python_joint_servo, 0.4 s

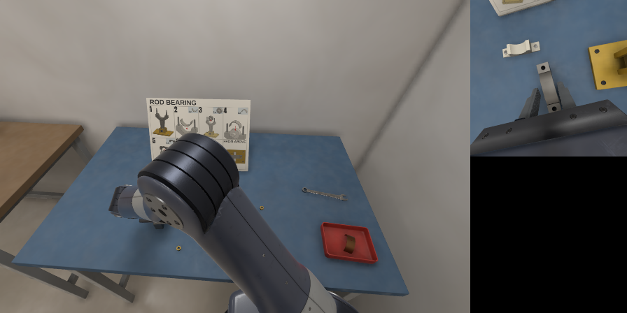R joints -62 47 82 -33 42 80, 384 438 51, 42 3 -91, 9 -100 1, 37. Torso joints 515. Base. Head 2 45. Camera 22 159 692, 70 3 -71, 4 -100 0
arm.servo_j([-1.082, 0.820, 1.436, -0.572, 0.725, 1.395])
arm.gripper.move(0.037)
torso.move(0.515)
base.move(0.000, 0.000, 0.000)
head.move(0.041, 0.790)

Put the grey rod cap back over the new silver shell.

arm.servo_j([-1.070, 0.856, 1.423, -0.587, 0.698, 1.404])
base.move(0.000, 0.000, 0.001)
